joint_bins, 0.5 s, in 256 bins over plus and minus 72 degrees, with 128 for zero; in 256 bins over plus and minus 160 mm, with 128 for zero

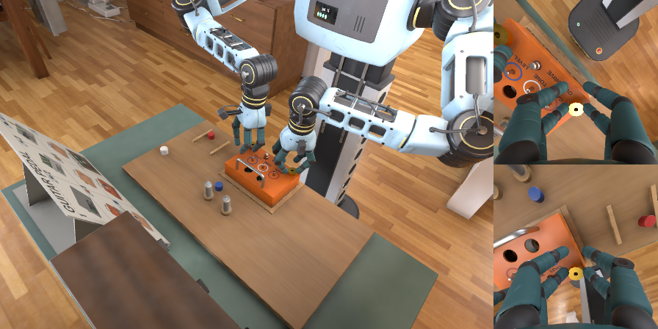R joints 65 30 -92 112 60 -87 -162, 377 -59 90, 8 -4 -100, -41 -91 0, 18, tips 19 -17 131, 19 17 131, -19 19 132, -19 -18 132. L joints 50 36 -76 116 61 -91 31, 347 75 88, -7 -7 -100, -73 68 0, 19, tips 19 18 131, 19 -18 131, -19 -17 131, -19 18 131. Torso joints 706. Base. Camera 875 367 665, -54 -46 -71, -68 73 5

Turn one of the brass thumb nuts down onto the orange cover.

113 126 143 127 126 113 231 41 128 128 128 128 129 128 128 127 127 128 129 128 143 130 112 128 134 129 24 44 128 128 128 128 128 128 128 128 129 128 127 128 128 128 128 128
